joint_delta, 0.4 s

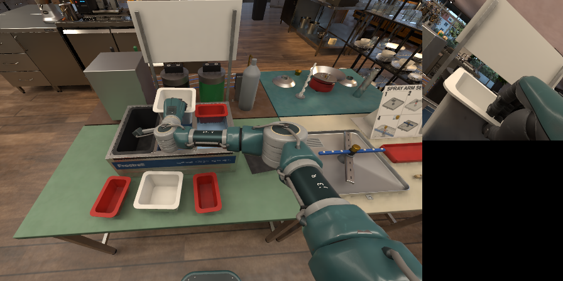R joints 74 7 -95 83 -8 -76 96, 684 134 300, 69 0 -72, 72 2 69, 0, tips 15 39 124, 21 55 126, 4 54 125, -12 59 121, -29 52 109. Torso joints 803. Base. Head -2 49. Camera 135 -3 741, 66 -2 -75, -3 -100 0

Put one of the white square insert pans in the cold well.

R500501500504497497500500t501516494i499490496m500494497r500500500l500500500 B556511500
